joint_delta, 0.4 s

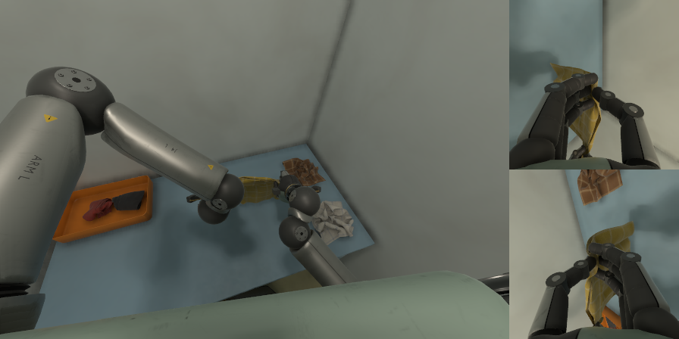R joints -4 12 -36 130 65 -68 149, 507 -158 1013, 73 1 -68, -68 1 -73, 0, tips 0 -5 143, 23 2 144, 0 12 147, -23 4 145. L joints 100 4 -127 123 -80 -51 36, 509 61 1029, 73 0 -68, 68 -1 73, 0, tips 0 5 142, 23 -4 144, 0 -12 147, -23 -5 144. Torso joints 870. Base. Head -7 52. Camera 129 -10 1590, 61 -7 -79, -12 -99 0

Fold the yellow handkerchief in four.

R459430582468385507513501t500507497i500499499m500491497r500499500 L492512475469587502420501t500494497i500500500m500508497r500501500 T501 B500500500 E501500
